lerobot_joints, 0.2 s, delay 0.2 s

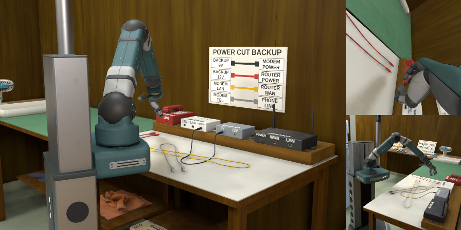R joints -57 38 91 8 -33, 434 561 117, 37 -2 -93, 14 99 3, 9, tips 17 30 106, 18 64 108, 6 43 74. Torso joints 575. Base. Camera -275 -1181 453, 40 90 -17, 91 -41 -1
{"j1.pos": -56.8, "j2.pos": 37.9, "j3.pos": 90.6, "j4.pos": 7.6, "j5.pos": -32.6, "grip.pos": 9, "thumb_x.pos": 17.4, "thumb_y.pos": 29.9, "thumb_z.pos": 106.3, "index_x.pos": 17.8, "index_y.pos": 64.1, "index_z.pos": 107.8, "middle_x.pos": 6.1, "middle_y.pos": 43.1, "middle_z.pos": 74.2, "t1.pos": 575.3, "forward.pos": 0.0, "left.pos": 0.0, "turn_left.pos": 0.0}

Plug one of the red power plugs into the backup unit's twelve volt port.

{"j1.pos": -61.8, "j2.pos": 52.2, "j3.pos": 71.5, "j4.pos": 12.1, "j5.pos": -32.6, "grip.pos": 9, "thumb_x.pos": 17.2, "thumb_y.pos": 29.7, "thumb_z.pos": 106.9, "index_x.pos": 18.0, "index_y.pos": 64.4, "index_z.pos": 108.2, "middle_x.pos": 6.1, "middle_y.pos": 43.2, "middle_z.pos": 74.4, "t1.pos": 575.3, "forward.pos": 0.1, "left.pos": 0.0, "turn_left.pos": 0.0}
